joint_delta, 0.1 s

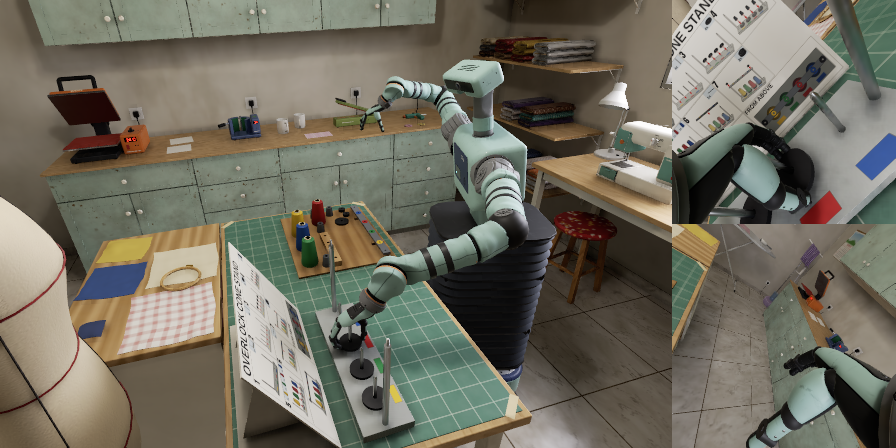R joints 140 116 -107 128 -130 103 -150, 400 -398 1142, 0 -1 -100, 91 -42 0, 81, tips 13 -10 103, 18 89 104, 3 90 105. L joints 34 92 -43 74 99 -44 28, 505 621 902, 0 0 -100, -95 -32 0, 50, tips 13 -7 104, 20 -69 105, 5 -69 105. Torso joints 231. Base. Camera 488 1316 1607, 5 -88 -48, -100 -3 -4

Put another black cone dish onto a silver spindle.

L499494498498492505502486t500497500i500501500m500501500 B500500500
